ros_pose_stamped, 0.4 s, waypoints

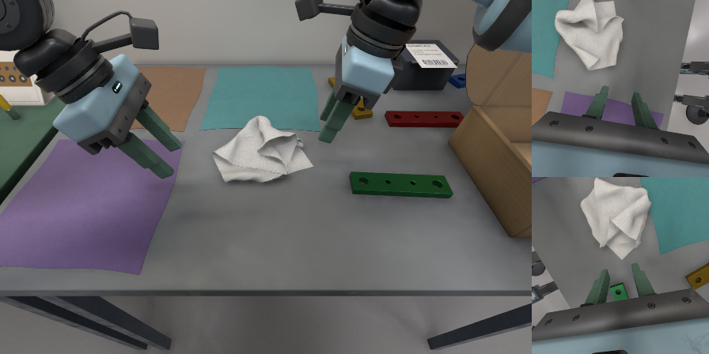R 536 -95 98, 3 23 -97, 98 -19 -2, 40. L 479 139 88, 1 -42 -91, -100 0 -1, 42. Base. Head 0 50. Camera 221 0 348, 64 0 -77, 0 -100 0
right_pose: {position: {x: 0.5357, y: -0.0946, z: 0.0984}, orientation: {x: -0.765, y: -0.633, z: -0.084, w: 0.080}}
right_gripper: {position: 0.0398}
left_pose: {position: {x: 0.4785, y: 0.1389, z: 0.0876}, orientation: {x: 0.692, y: -0.690, z: 0.155, w: 0.147}}
left_gripper: {position: 0.0416}
base: {forward: 0.0000, left: 0.0000, turn_left: 0.000}
head: {pan: 0.000, tilt: 0.872}

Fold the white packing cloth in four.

right_pose: {position: {x: 0.5109, y: -0.1109, z: 0.0980}, orientation: {x: -0.698, y: -0.704, z: -0.091, w: 0.092}}
left_pose: {position: {x: 0.4785, y: 0.1391, z: 0.0875}, orientation: {x: 0.692, y: -0.690, z: 0.155, w: 0.147}}
base: {forward: 0.0000, left: 0.0002, turn_left: 0.000}
